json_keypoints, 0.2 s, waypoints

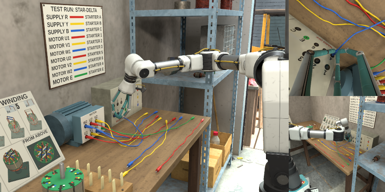R 740 -260 60, 35 -2 -94, -8 100 -5, 4, tips 0 -13 198, 7 4 198, -1 4 197. Base. Camera 74 900 533, 40 -88 -27, -91 -41 -1
{"arm": {"points": [697.8, -256.8, 172.5, 740.4, -271.6, 60.7, 738.6, -247.8, 59.4], "thumb": [0.0, -12.5, 197.7], "index": [7.0, 4.2, 197.6], "middle": [-1.1, 4.3, 197.1]}, "base": [0.0, 0.0, 0.000]}

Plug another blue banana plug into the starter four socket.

{"arm": {"points": [707.0, -257.1, 173.7, 752.7, -295.4, 63.5, 747.0, -224.1, 59.7], "thumb": [0.0, 21.3, 181.9], "index": [-29.7, -19.5, 174.5], "middle": [28.8, -25.6, 174.1]}, "base": [0.2, 0.1, 0.000]}
